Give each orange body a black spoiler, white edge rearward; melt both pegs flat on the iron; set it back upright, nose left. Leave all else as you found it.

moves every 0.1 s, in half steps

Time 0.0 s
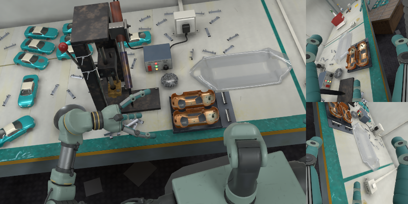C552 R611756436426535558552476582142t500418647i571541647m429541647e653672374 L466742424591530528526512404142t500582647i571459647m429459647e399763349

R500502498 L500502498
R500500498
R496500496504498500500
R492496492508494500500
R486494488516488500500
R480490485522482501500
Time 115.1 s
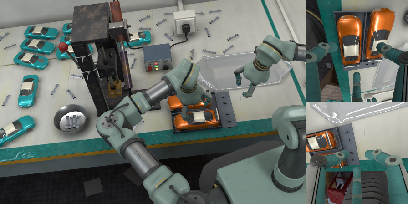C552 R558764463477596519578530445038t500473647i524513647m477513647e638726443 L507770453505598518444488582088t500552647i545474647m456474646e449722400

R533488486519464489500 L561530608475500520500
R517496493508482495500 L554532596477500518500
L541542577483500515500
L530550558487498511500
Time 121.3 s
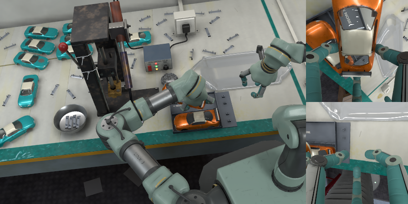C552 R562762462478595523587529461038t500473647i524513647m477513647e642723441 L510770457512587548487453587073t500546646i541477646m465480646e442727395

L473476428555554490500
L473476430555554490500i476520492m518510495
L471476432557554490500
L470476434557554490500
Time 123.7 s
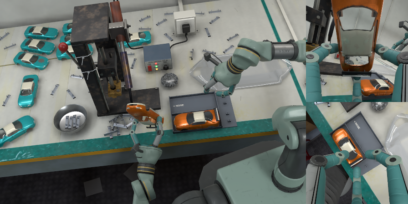C552 R522754456456588517577527558038t500473647i524513647m477513647e616719450 L467762429513463592564432464073t500546646i541477646m465480646e455792305

R357472480545400509500 L428512495563456524500e531528546
R357470480549402511500 L430512495563458524500e516518563
R359472478553406514500 L434510502557460524500e513518579
R359472478555406514500 L445504512549466521500
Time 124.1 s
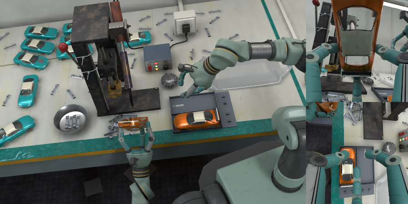C552 R498749453444582511532509594038t500473647i524513647m477513647e599716451 L455763428500435576581455462073t500546646i541477646m465480646e460796314

R367472481555414514500 L460496525535476516500
R381476482551424513500 L477488539521486509500t501480496m515509496
R409482486539442511500 L489480543510492505500
R443488490526462508500 L497476540
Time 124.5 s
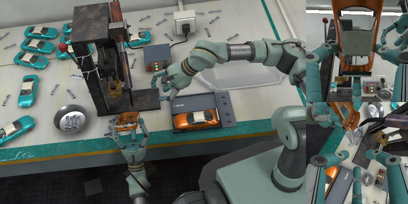C552 R477745450434575506487481597038t500473647i524513647m477513647e585714449 L449762433497423564588467465073t500546646i541477646m465480646e461797327

R472492496514480505500 L500476530
L501482518500500500500
R500500498 L501488510
hold
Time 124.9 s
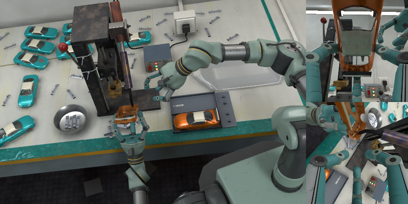C552 R473743450433574505479475595038t500473647i524513647m477513647e582714448 L449759437497423563588468465073t500546646i541477646m465480646e461797331

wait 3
Lt501480496m514509496
L502500500
R504500498 L504500500
hold
hold
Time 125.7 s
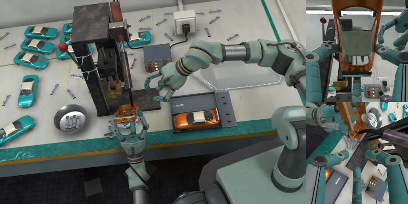C552 R474744450432574505479475595038t500473647i524513647m477513647e582714448 L449758438497423563588468465073t500546646i541477646m465480646e461797331

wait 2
L498498500
L496494504t501480496i476521492m513508497
L496490506
L498488506
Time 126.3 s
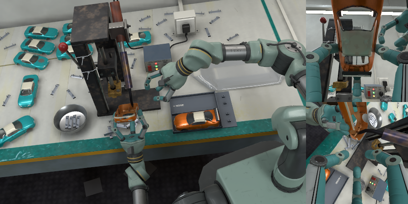C552 R474744450432574505479475595038t500473647i524513647m477513647e582714448 L448758438497423563588468465073t500546646i541477646m465480646e461797332

L500488504
L502486502
L502486500
L502488500
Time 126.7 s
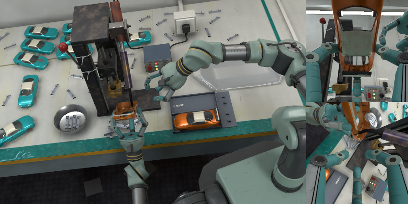C552 R474744450432574505479475595038t500473647i524513647m477513647e582714448 L448756439497423563588468465073t500546646i541477646m465480646e460797332

L500490498
L500492498
hold
hold
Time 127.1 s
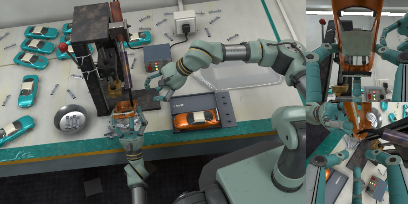C552 R474744450432574505479475595038t500473647i524513647m477513647e582714448 L448754439496423563588468465073t500546646i541477646m465480646e460796332

hold
hold
hold
hold
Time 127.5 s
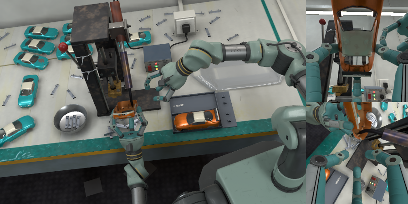C552 R474744450432574505479475595038t500473647i524513647m477513647e582714448 L448754439497423563588468465073t500546646i541477646m465480646e460796332

Lt501481496i477522492
hold
hold
hold
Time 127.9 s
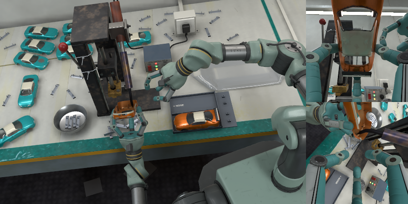C552 R474744450432574505479475595038t500473647i524513647m477513647e582714448 L448754439497423563588468465073t500546646i541477646m465480646e460796332

hold
hold
hold
hold
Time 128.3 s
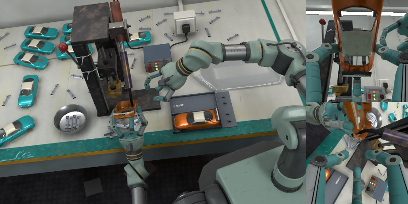C552 R474744450432574505479475595038t500473647i524513647m477513647e582714448 L448754439497423563588468465073t500546646i541477646m465480646e460796332

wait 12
L502502498
L502506498
L502512500t501481496i478523491m513507496
L502516500
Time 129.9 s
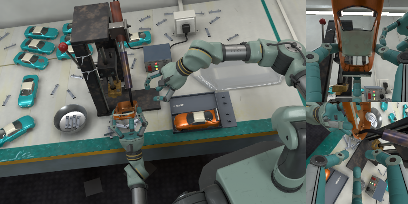C552 R474744450432574505479475595038t500473647i524513647m477513647e582714448 L448755439497423563588468465073t500546646i541477646m465480646e460796332

L504518498t501481496i479522492
L508516495
L521514491
L529510490
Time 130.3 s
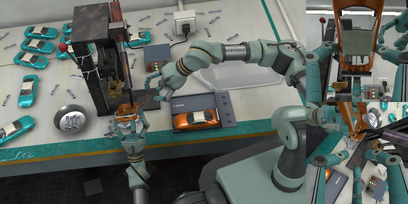C552 R474744450432574505479475595038t500473647i524513647m477513647e582714448 L450758438497423563588468465073t500546646i541478646m465480646e461797332

L537506492e511504493
L536502494e504502494
L530500498
L520500499500502500500
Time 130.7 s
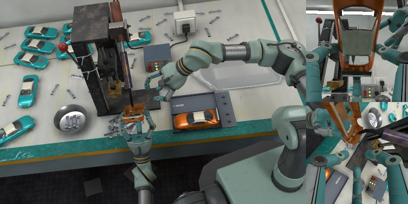C552 R474744450432574505479475595038t500473647i524513647m477513647e582714448 L455758438496423563588468465073t500546646i541478646m465480646e462798331

hold
L506500500t501481496m511508497
hold
hold
L506496502t501480496i477521492
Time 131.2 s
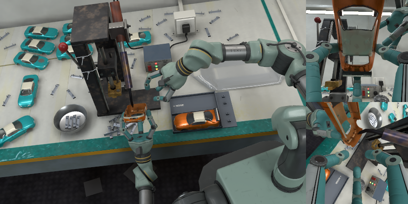C552 R474744450432574505479475595038t500473647i524513647m477513647e582714448 L456759438497423563588468465073t500547646i541478646m465480646e463798331

L508494507500500498500
L507490511
L503490510
L502488506
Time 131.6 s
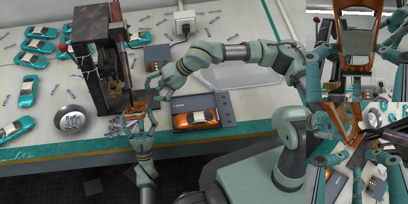C552 R474744450432574505479475595038t500473647i524513647m477513647e582714448 L457757440496422563587467464073t500547646i541478646m465481646e463798332

L502486502
L502486498
L500488498
L500490498
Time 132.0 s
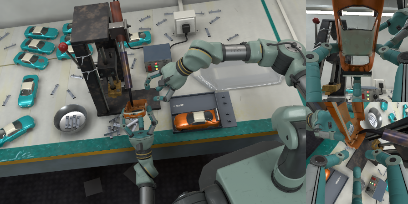C552 R474744450432574505479475595038t500473647i524513647m477513647e582714448 L457755440496422563587467465073t500547646i541478646m465481646e463798333

hold
L502494500
hold
hold
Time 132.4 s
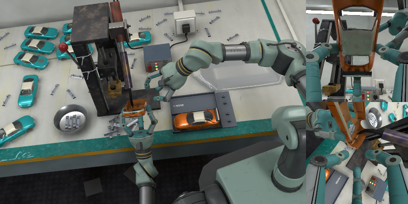C552 R474744450432574505479475595038t500473647i524513647m477513647e582714448 L457754440496423563587467465073t500547646i541478646m465481646e463798332

L502498498
hold
hold
hold
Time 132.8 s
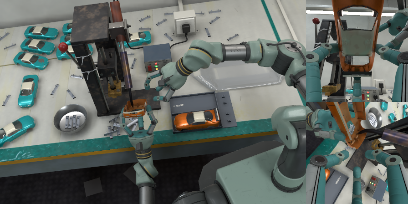C552 R474744450432574505479475595038t500473647i524513647m477513647e582714448 L457754440496423563587467465073t500547646i541478646m465480646e463798332

hold
hold
hold
hold
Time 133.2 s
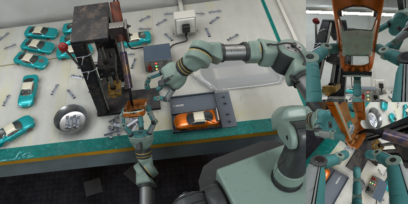C552 R474744450432574505479475595038t500473647i524513647m477513647e582714448 L457754440496423563587467465073t500547646i541478646m465480646e463798332

hold
hold
Lt501480496i479522492
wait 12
L502502498
L502506498
L502512498
L502518500
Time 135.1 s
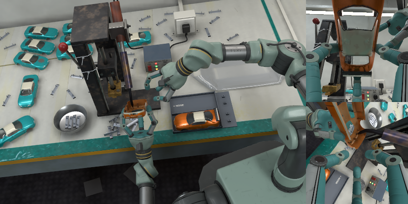C552 R474743450432574505479475595038t500473647i524513647m477513647e582714448 L457755440496422563587467465073t500547646i541478646m465481646e463798332

L500522496
L501522490
L501522484
L503520480
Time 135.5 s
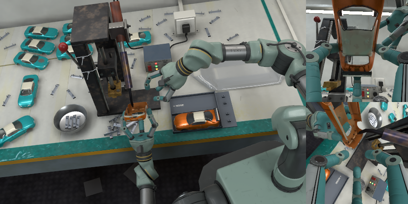C552 R474744450432574505479475595038t500473647i524513647m477513647e582714448 L457759439496422563587467464073t500547646i541478646m465481646e463798332

L504520470
L503520460
L506516448500502502500
L508510444500506506500
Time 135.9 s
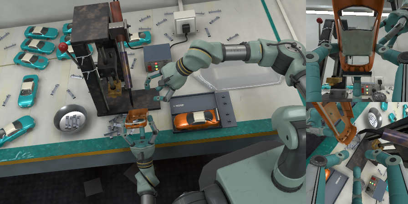C552 R474744450432574505479475595038t500473647i524513647m477513647e582714448 L457762433496423563587467464073t500547646i541478646m465481646e464798326

L513502453499512514500
L520494465498520524500
L523490480498526530500
L527486486498528534500
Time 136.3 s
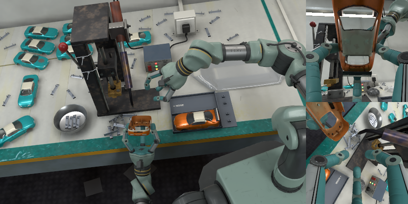C552 R474744450432574505479475595038t500473647i524513647m477513647e582714448 L460762426510423563587476457073t500547646i541478646m465481646e456795320

L525488492498526530500
L520492493498520524500
L512494495499512516500
L506498496499506508500
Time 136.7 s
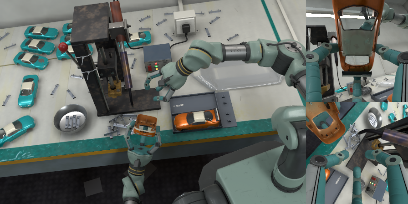C552 R474744450432574505479475595038t500473647i524513647m477513647e582714448 L464760425529427562583488446073t500547646i541478646m465481646e447789320

hold
hold
hold
R522504501502500498500
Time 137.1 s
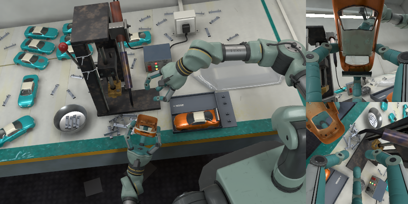C552 R474744450432574505479475595038t500473647i524513647m477513647e582714448 L464760425531427561583489445073t500547646i541478646m465481646e446788320

R546510507502502496500 L504500500498500500500
R585518514503502490500 L510498501488504495500
R617524518503504486500 L520498501477510490500
R641528522505504482500 L532496502461516483500
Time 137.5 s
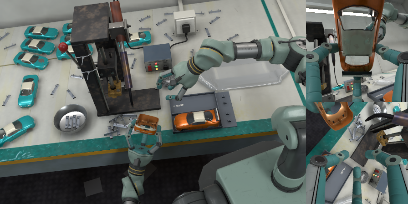C552 R487746452437577507480475595038t500473647i524513647m477513647e591713450 L465760426530431565581482444073t500547646i541478646m465481646e445788319

R655532523505506482500e624496504 L542496503447520478500e480480471
R659532525505506480500e626498499 L550494503437524476500e457458453
R661534525503506480500e627498491 L552494504434526475500e455454461
R661534525503506480500 L552492504432528475500
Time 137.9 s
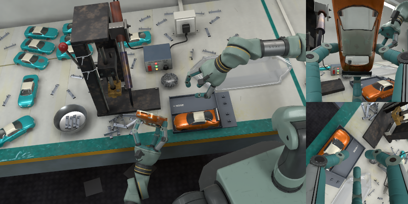C552 R513752457445583512480474594038t500473647i524513647m477513647e612713450 L473759427532452582569453445073t500547646i541478646m465481646e440782312

R659534525503506480500 L552494504432528475500
R661534525505506480500 L552494506432528473500
R659534525505506480500 L554494506432526473500
R651532522505504480500 L552494506432526473500t501480496i479521493m511508497
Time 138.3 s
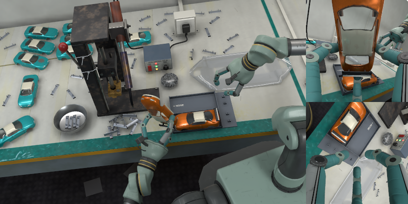C552 R540757461455588516481473594038t500473647i524513647m477513647e633712445 L482759429540480589552425460073t500547646i541478646m465481646e434777310

R635528521503504482500 L554494506432526475500
R601522515503504486500 L552494508432528475500e474482556
R566516508 L550494507432528473500e467472574
R532508504 L547494509432528473500e458460585
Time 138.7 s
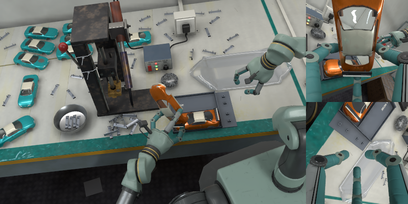C552 R556761464461591518481473594038t500473647i524513647m477513647e647711439 L490758430553507585535407486073t500547646i541478646m465481646e432775317

R514504501500500498500 L547496509432526473500e466462592
L549496513434520475500e477468599
L547500517435512480500
L546506527437496486500t501479496
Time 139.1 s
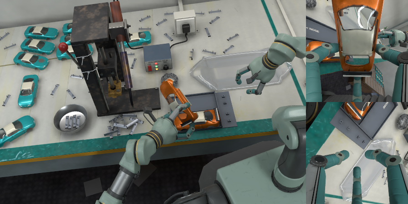C552 R557761464462591518480473594038t500473647i524513647m477513647e648711439 L499759432564529571521404520073t500547646i541478646m465481646e428770333

L541512539438480492500
L539516551440464498500
L536518559444454504500
L536518563443450508500t501478496
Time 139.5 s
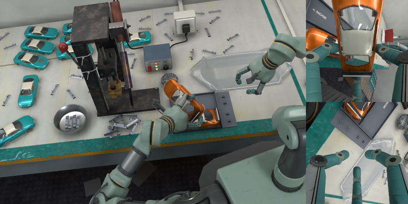C552 R557761464462591518480473594038t500473647i524513647m477513647e648711439 L505762441551552568513417554073t500547646i541478646m465481646e432768354

L536520563443448508500
L536520563443448508500e546416655
L536522563443448508500e544388647
L534522562443448510500e545366639
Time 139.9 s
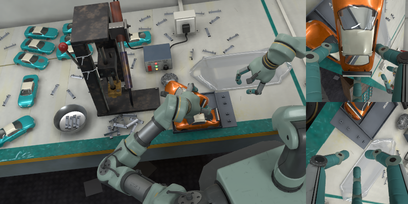C552 R557761464462591518480473594038t500473647i524513647m477513647e648711439 L510766451530575559496439579073t500547646i541478646m465481646e440757379

L534520562443448510500t501479495e557362628
L534520564443448510500e574366617
L534520564443448510500e591372606
L534522566443448510500e606386593
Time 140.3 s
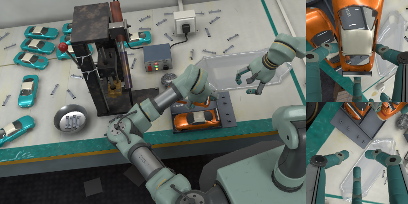C552 R557761464462591518480473594038t500473647i524513647m477513647e648711439 L515771462511592537473467590073t500547646i541478646m465481646e451736399

L532522566443450508500e623406582
L530524562447452508500
L526526558453456507500t501479496i478522492
L521536544464464506500
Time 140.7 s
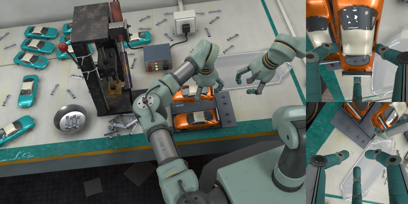C552 R557761464462591518480473594038t500473647i524513647m477513647e648711439 L520775471500600509450493586073t500547646i541478646m465481646e472723412

L514546531476474504500t501480496
L507548515486486503500
R498500498 L502542506
L498526500
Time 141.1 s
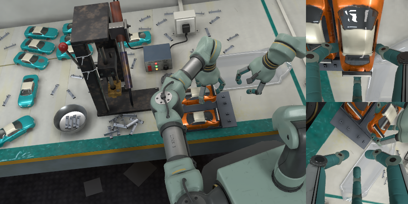C552 R557761464462591518480473594038t500473647i524513647m477513647e648711439 L522782474499600499443500582073t500547646i541478646m465481646e485724415

L498514498
hold
hold
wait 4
R496500498 L496498498
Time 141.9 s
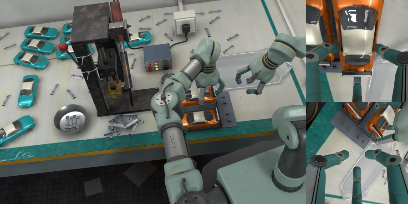C552 R557761464462591518480473594038t500473647i524513647m477513647e648711439 L522784474499600500443500582073t500547646i541478646m465481646e485725415

hold
hold
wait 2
L500506498
L500512496
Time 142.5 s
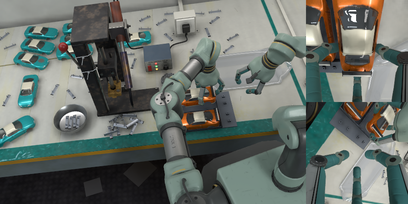C552 R557761464462591518480473594038t500473647i524513647m477513647e648711439 L521783474499600500443499582073t500547646i541478646m465481646e485725415

L500522496502500500500
L500528496
L500530496
L500528496
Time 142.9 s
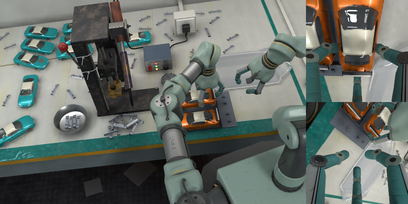C552 R557761464462591518480473594038t500473647i524513647m477513647e648711439 L521788474499600500443499582073t500547646i541478646m465481646e484728414

L500522496500502500500
R500502496 L498514498
hold
hold
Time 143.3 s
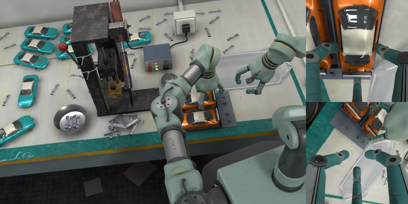C552 R557761464462591518480473594038t500473647i524513647m477513647e648711439 L521790474499600500443499582073t500547646i541478646m465481646e485729414

hold
L500504498t501485497i482514495m507506498
Lt500495499i494506499m503502499
Lt500501500i501500500m499500500
Lt500502500i502499500m498499500
